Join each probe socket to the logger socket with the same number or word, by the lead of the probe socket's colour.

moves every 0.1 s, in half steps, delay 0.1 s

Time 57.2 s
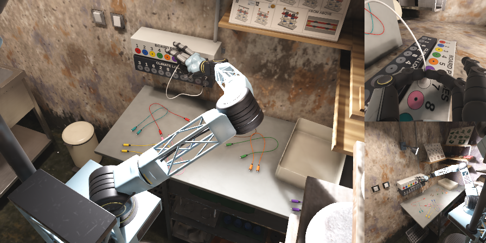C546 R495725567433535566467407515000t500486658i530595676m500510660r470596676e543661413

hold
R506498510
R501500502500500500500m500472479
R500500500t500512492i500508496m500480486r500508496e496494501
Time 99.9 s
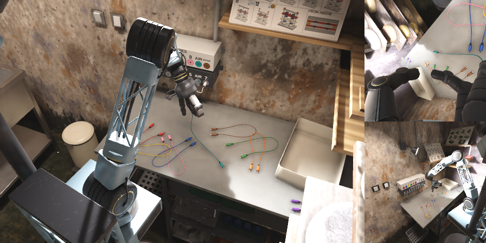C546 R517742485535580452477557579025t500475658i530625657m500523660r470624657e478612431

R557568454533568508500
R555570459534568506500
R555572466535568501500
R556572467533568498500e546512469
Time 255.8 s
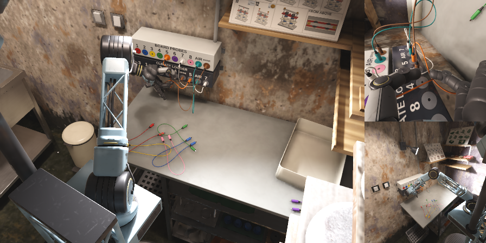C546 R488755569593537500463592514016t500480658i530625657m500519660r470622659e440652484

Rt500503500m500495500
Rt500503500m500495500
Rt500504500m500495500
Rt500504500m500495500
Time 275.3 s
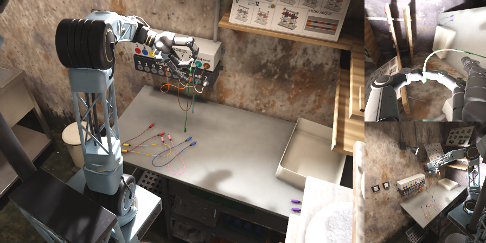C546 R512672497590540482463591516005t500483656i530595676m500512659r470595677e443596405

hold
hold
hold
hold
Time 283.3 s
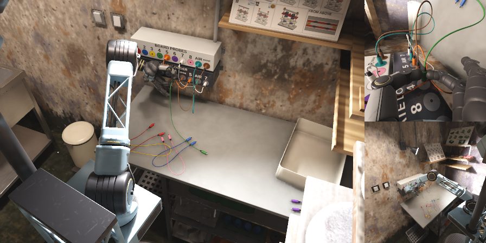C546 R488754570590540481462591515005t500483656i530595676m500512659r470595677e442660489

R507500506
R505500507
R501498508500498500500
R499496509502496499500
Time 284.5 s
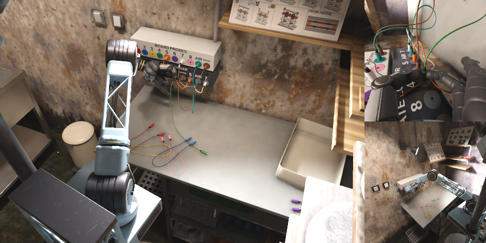C546 R489754572591539486462592513005t500483656i530595676m500511659r470595677e442659489

R500500500t500502498i500520489m500496496r500511494
R498500501500500500500t500495501i500522487m500507500r500521488
Rt500494501i500520487m500509500r500518488
Rt500494502i500514489m500509501r500516488
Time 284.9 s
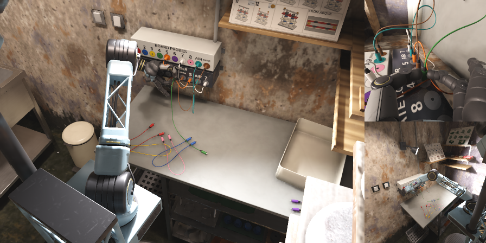C546 R489754572591540486462592513009t500482657i530611668m500514659r470606671e442659488

Rt500495501m500505501r500512490
Rr500513489
Ri500503497m500499500r500513489
Rr500510490
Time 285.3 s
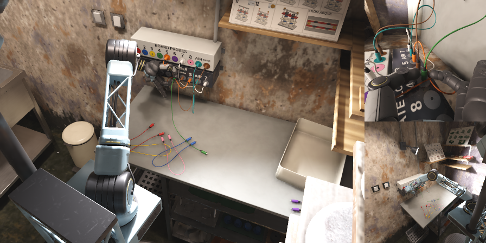C546 R489754572591540487462592513022t500476658i530622659m500521660r470621660e442659488

Rr500501499
Rt500500501r500498502
hold
Rt500501500r500498502
R500500496502496499500e506490493
R498500490506492498500t500502500e506480489
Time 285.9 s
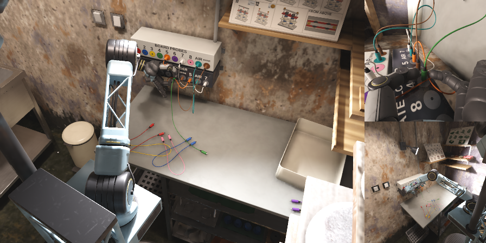C546 R489754572591540486462592513022t500475658i530622659m500520660r470626656e442659488

R499498486507488497500
R498498484507488497500t500501500
R497500486506490498500
R498500488504492499500
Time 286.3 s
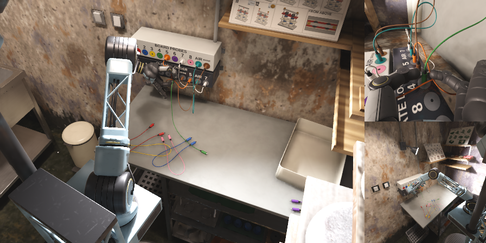C546 R489754570592538495463592514020t500477658i530622659m500520660r470625657e443654485

hold
R499500498502498499500
R500500500
hold
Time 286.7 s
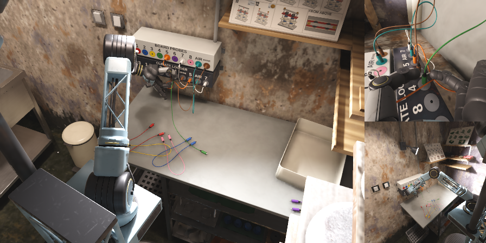C546 R488754568593538499463592515020t500477658i530622659m500520660r470625657e442651484

hold
R500498500
R496498501498498501500t500501499i500503498m500499500
Rt500504499m500496500
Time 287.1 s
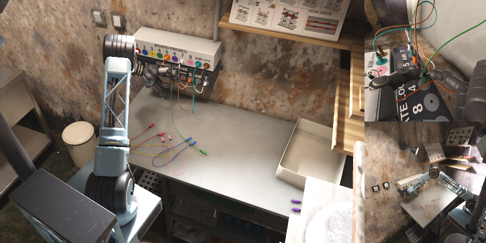C546 R488754568593538499463592515020t500477658i530622659m500520660r470625657e442651484

Rt500505499m500495500
Rt500504500m500495500
Rt500504500m500495500
Rt500503500m500495500
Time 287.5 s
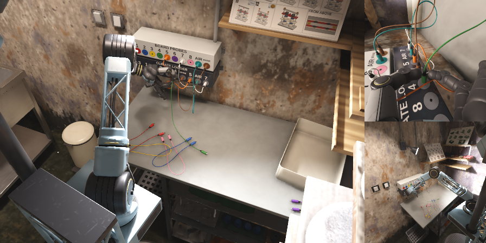C546 R488754568593538500463592514012t500481658i530624657m500516660r470625657e442651484

Rt500503500m500495500
Rt500504500m500495500
Rt500504500m500495500
Rt500501499m500497498
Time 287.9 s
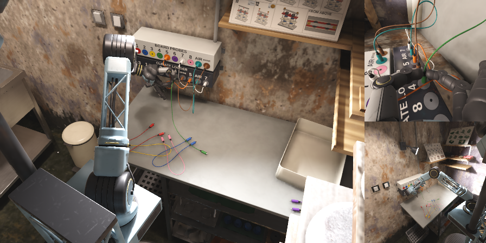C546 R488754568593538500463592514004t500484658i530625657m500511660r470625657e442651484

Rt500509495i500495504m500485491r500497503
Rt500516490i500493506m500475482r500493506
Rt500519487i500493506m500470478r500491508
Rt500519487i500492506r500492507
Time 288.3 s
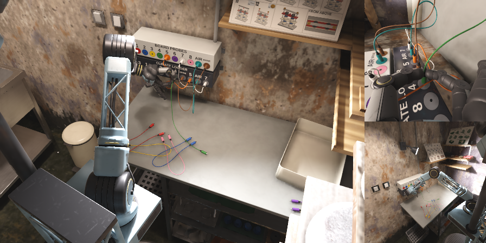C546 R488754568593538500463592514002t500485658i530621660m500510660r470623659e442651484

Ri500492506r500492506
Ri500492506m500471478r500492506
Rt500519488i500492505r500494504
Ri500492505
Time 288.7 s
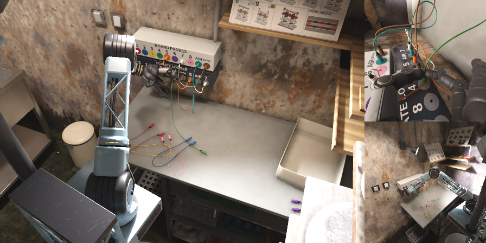C546 R488754568593538500463592514000t500486658i530612667m500509660r470611669e442651484

R496498501t500519487i500492505r500499500
R495498504i500492505m500470477
R496498506i500492504
R499498509
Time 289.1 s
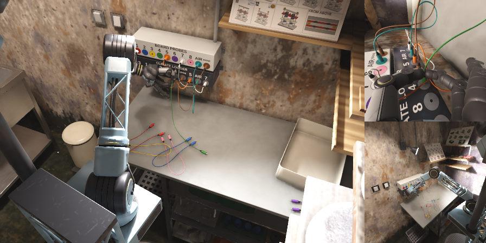C546 R488754568593538499463592514000t500486658i530603673m500509661r470603673e442651484

R501498513
R501498514i500496501
R499498515
R501500514
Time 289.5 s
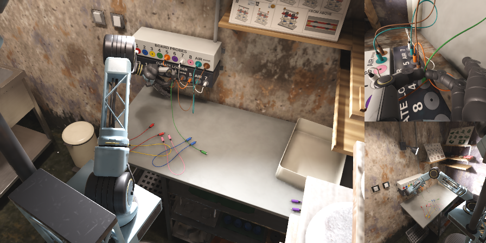C546 R488754569593538499463592514000t500486658i530597675m500509661r470602674e442652484

R502498516
R504498520
R504500522
R508500525
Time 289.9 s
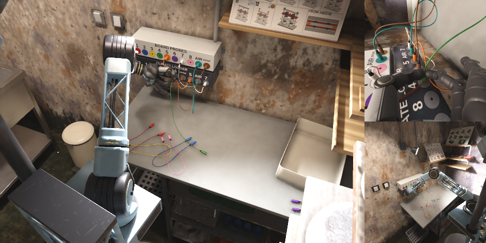C546 R488754570593538499463592514000t500486658i530594676m500509661r470602674e442652485

R508500525
hold
hold
R504500511500500500500
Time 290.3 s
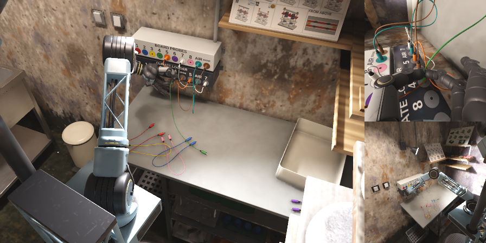C546 R488754570593538499463592515000t500486658i530594676m500509660r470602674e442653485

R501498502t500519488i500501500m500470478r500506497
R500498500t500512492i500509496m500479485
Rt500499497i500520490m500498495r500511492
R501500502t500490500i500523486m500511499r500515489
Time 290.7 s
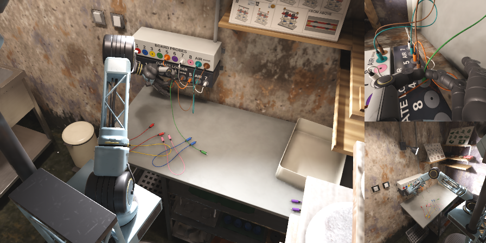C546 R488753570593538499463592515000t500486658i530598674m500509661r470606671e441652484

Rt500488501i500521485m500514499
Rt500488502i500512490m500515501r500512490
Rt500491501i500508493m500507501r500507493
Rt500494500m500502501
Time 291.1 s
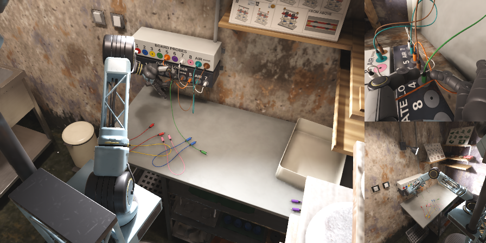C546 R488753570593538499463592515024t500475658i530622659m500523660r470621660e441652484

hold
Rm500499500r500502499
Rt500499500m500499500r500500501
Rt500501500r500500501
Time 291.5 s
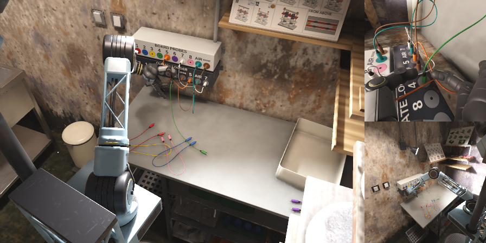C546 R488754570593538499463592514029t500471658i530624657m500523660r470625656e441652484

Rt500505499i500498502m500496498r500497503
R497498499t500508498i500496504m500492496r500495505
R481494490t500509497i500493506m500489495r500491507
R463488478i500492506m500492497r500491507
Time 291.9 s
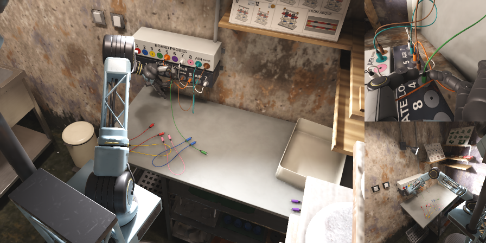C546 R487753570593538499463592515019t500476657i530622659m500518658r470621660e441652484

R451472451t500503499i500492506m500497500r500492506
R448454426t500501501i500492506m500501502r500492505e486436454
R454426415i500492505r500492505e491420437
R461404416t500495502i500511492m500509503r500512490e492412426
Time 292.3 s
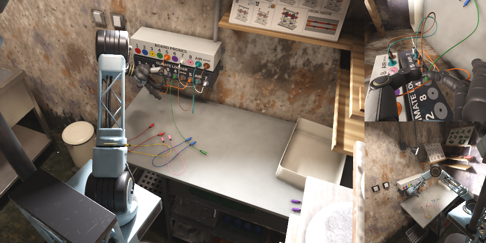C546 R477746559593538500463592514010t500480656i530613666m500514657r470611668e438644479

R465400417i500513490r500514489
R477436442i500512491m500507502
R491476478i500505496r500506495
Ri500502498
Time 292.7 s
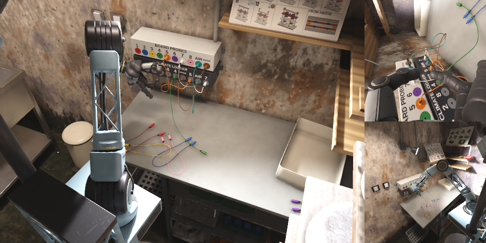C546 R471730545593538501463592515022t500476657i530623658m500521659r470622658e436627464

hold
hold
R480476450500500506500i500503497
R460454404501498513500i500503497
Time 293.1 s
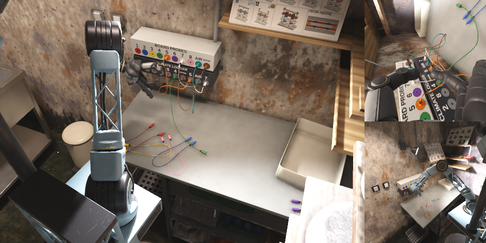C546 R471730545592538499462592514023t500475658i530621661m500522660r470625657e436627464

R458458392499496526500
R477512430498492550500
R495560470496490568500i500503497
R502576478495486571500
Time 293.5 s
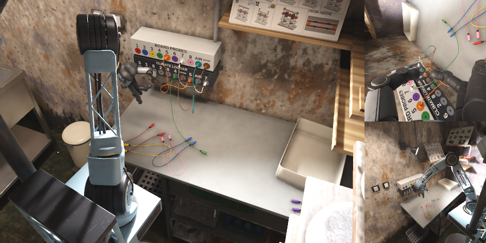C546 R464729527580560503440579512023t500475658i530620661m500522660r470625657e438612445

R501576474496480566500i500503497
R502576478495478558500i500503497e534480455
R505574481494478550500e528490472
R506572483494478545500i500503497
